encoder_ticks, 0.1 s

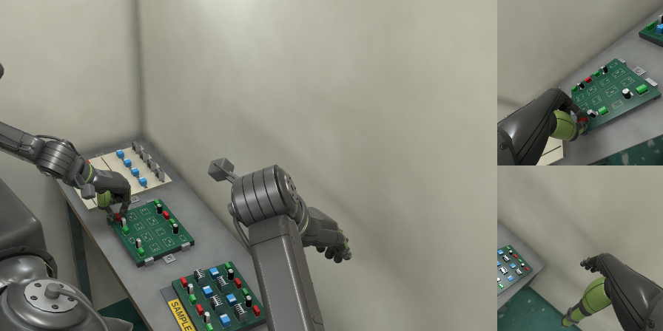R joints 65 66 -38 131 -111 98 -127, 409 -269 309, 0 0 -100, 100 0 0, 96, tips 15 -12 123, 21 106 124, 4 106 125, -13 107 122, -28 104 102. L joints 45 71 -78 120 23 -49 67, 419 276 32, 4 -1 -100, -99 9 -4, 0, tips 15 -39 124, 16 -55 125, 7 -45 63, -10 -43 56, -22 -42 51. Torso joints 451. Base. Camera -88 -646 940, 57 57 -59, 73 -68 6
2787,2804,1611,3540,786,3157,602,96,15,-12,123,21,106,124,4,106,125,-13,107,122,-28,104,102,2559,2853,1160,3418,2314,1492,2815,0,15,-39,124,16,-55,125,7,-45,63,-10,-43,56,-22,-42,51,451,0,0,2048

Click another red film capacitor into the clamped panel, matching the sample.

2788,2803,1612,3540,787,3158,602,96,15,-12,123,21,106,124,4,106,125,-13,107,122,-28,104,102,2562,2855,1162,3423,2322,1485,2810,0,20,-73,106,23,-24,106,7,-45,63,-10,-43,56,-22,-41,51,450,0,0,2048
